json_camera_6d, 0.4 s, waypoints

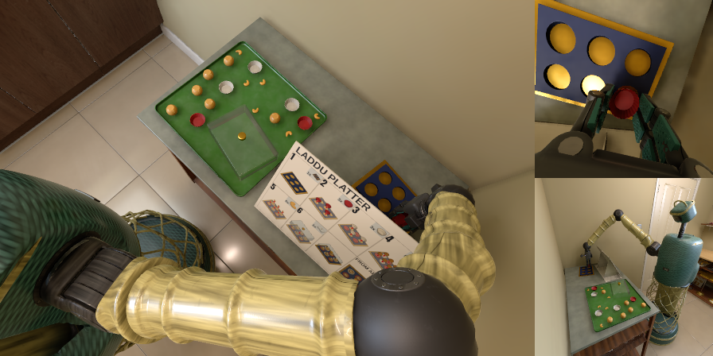R 412 121 896, -3 28 96, 61 77 -20, 43. Base. Camera 930, 4 -28 -96
{"arm": {"position": [0.412, 0.121, 0.896], "rotation": [0.793, -0.577, 0.194, 0.608, 0.769, -0.198], "gripper": 0.043}, "base": [0.000, 0.000, 0.000]}

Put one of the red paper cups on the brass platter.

{"arm": {"position": [0.415, 0.129, 0.916], "rotation": [0.793, -0.576, 0.196, 0.607, 0.771, -0.193], "gripper": 0.042}, "base": [0.000, 0.000, 0.000]}
